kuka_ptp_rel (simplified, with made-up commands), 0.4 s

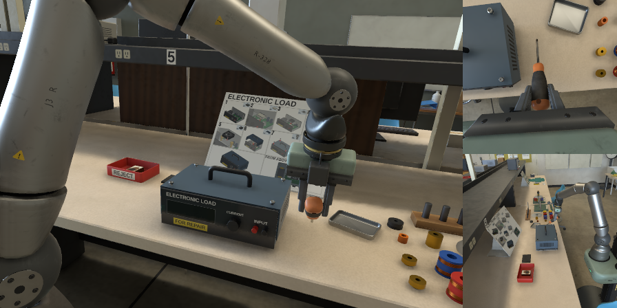R joints 28 14 -29 105 19 58 -65, 357 -366 126, 20 0 -98, -2 -100 0, 32. Torso joints 442. Base. Camera -194 -362 388, 91 28 -30, 31 -95 6

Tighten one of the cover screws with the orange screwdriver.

PTP_REL {A1 -8.21, A2 8.41, A3 -4.94, A4 -16.23, A5 -15.72, A6 22.57, A7 11.55}
GRIP(0.1)
